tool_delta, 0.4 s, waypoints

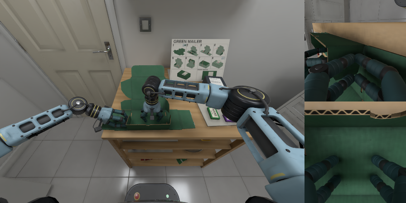R -2 485 329, 0 100 0, -100 0 -2, 50, tips 19 -34 131, 19 33 131, -19 33 131, -19 -33 131. L -140 468 292, 82 57 1, -57 82 -1, 0, tips 19 5 131, 19 -7 130, -19 -8 130, -19 6 130. Base. Head 0 47. Camera 502, 0 73 68, 100 0 0

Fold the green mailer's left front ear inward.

R501500508500500500497t500501501i500499500m500499501r500499500 L501475536499499500500t500497499i500502499m500502499r500498499 B500500500 E501500
